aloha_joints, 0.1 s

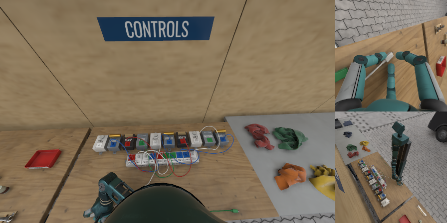R joints -50 3 93 39 -108 5, 198 368 29, -13 69 -71, 79 50 35, 27, tips 0 -21 153, 19 11 153, -19 11 152. Torso joints 781. Base. Camera 111 -11 827, 69 -11 -72, -16 -99 0
[-0.874, 0.048, 1.626, 0.682, -1.881, 0.084, 0.18, 0.000, -0.021, 0.153, 0.019, 0.011, 0.153, -0.019, 0.011, 0.152, 0.781, 0.000, 0.000, 0.000]

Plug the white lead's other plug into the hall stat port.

[-0.887, 0.064, 1.560, 0.675, -1.836, 0.058, 0.17, 0.000, -0.020, 0.153, 0.017, 0.010, 0.153, -0.018, 0.011, 0.152, 0.781, 0.000, 0.000, 0.000]
